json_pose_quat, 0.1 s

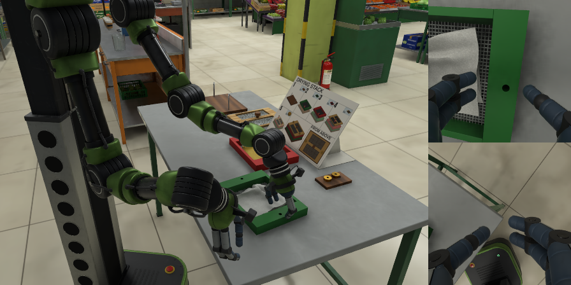R 503 -396 150, 26 0 -97, -33 -94 -9, 22, tips 0 -20 146, 12 19 146, -12 19 147. L 626 -107 57, 4 24 -97, 58 -79 -17, 57, tips 0 38 146, 12 -37 146, -12 -37 146. Base. Camera 544 -994 746, -13 88 -46, 99 14 -1
{"right": {"position": [0.503, -0.396, 0.150], "rotation": [0.023, -0.976, 0.173, -0.129], "gripper": 0.022, "thumb": [0.000, -0.020, 0.146], "index": [0.012, 0.019, 0.146], "middle": [-0.012, 0.019, 0.147]}, "left": {"position": [0.626, -0.107, 0.057], "rotation": [0.109, -0.945, -0.303, -0.057], "gripper": 0.057, "thumb": [0.000, 0.038, 0.146], "index": [0.012, -0.037, 0.146], "middle": [-0.012, -0.037, 0.146]}, "base": [0.000, 0.000, 0.000]}

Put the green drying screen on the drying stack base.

{"right": {"gripper": 0.023, "index": [0.012, 0.019, 0.147], "middle": [-0.012, 0.020, 0.146]}, "left": {"position": [0.623, -0.111, 0.028], "rotation": [0.110, -0.947, -0.295, -0.057], "gripper": 0.058}}
